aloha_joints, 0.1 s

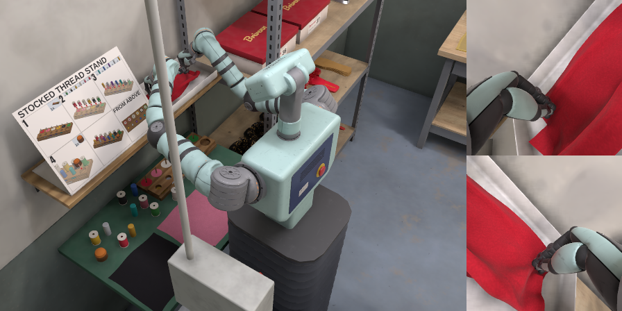R joints 60 14 9 77 48 -118 43, 629 -233 437, 5 0 -100, 100 2 5, 0, tips 12 39 104, 18 38 104, 4 38 105. L joints 90 13 -57 53 74 -94 84, 620 -43 437, 5 0 -100, -100 0 -5, 0, tips 11 -39 104, 18 -40 105, 4 -37 105. Torso joints 401. Base. Camera -525 885 1544, 45 -55 -71, -79 -62 -2
[1.564, 0.227, -0.993, 0.931, 1.295, -1.637, 1.464, 0.00, 0.011, -0.039, 0.104, 0.018, -0.040, 0.105, 0.004, -0.037, 0.105, 1.045, 0.245, 0.163, 1.339, 0.831, -2.066, 0.749, 0.00, 0.012, 0.039, 0.104, 0.018, 0.038, 0.104, 0.004, 0.038, 0.105, 0.401, 0.000, 0.000, 0.000]

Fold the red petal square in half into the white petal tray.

[1.561, 0.226, -0.994, 0.930, 1.293, -1.634, 1.465, 0.00, 0.016, -0.064, 0.091, 0.016, -0.024, 0.096, 0.004, -0.029, 0.100, 1.046, 0.247, 0.166, 1.326, 0.834, -2.058, 0.746, 0.00, 0.016, 0.065, 0.091, 0.014, 0.021, 0.094, 0.004, 0.029, 0.100, 0.401, 0.000, 0.000, 0.000]
